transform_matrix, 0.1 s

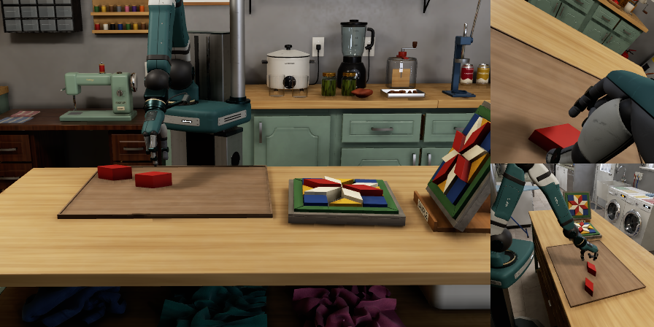R 446 229 87, -3 18 -98, 97 24 1, 32, tips 15 14 125, 15 79 125, 6 43 74. Base. Camera 1630 1239 506, -82 -50 -27, -52 85 -1
matrix: -0.242 0.970 -0.034 0.446 0.953 0.244 0.181 0.229 0.183 0.012 -0.983 0.087; gripper: 0.032; thumb: 0.015 0.014 0.125; index: 0.015 0.079 0.125; middle: 0.006 0.043 0.074
base: 0.000 0.000 0.000

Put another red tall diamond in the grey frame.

matrix: -0.217 0.976 -0.032 0.454 0.964 0.219 0.150 0.202 0.154 0.002 -0.988 0.084; thumb: 0.015 0.015 0.125; index: 0.015 0.080 0.125
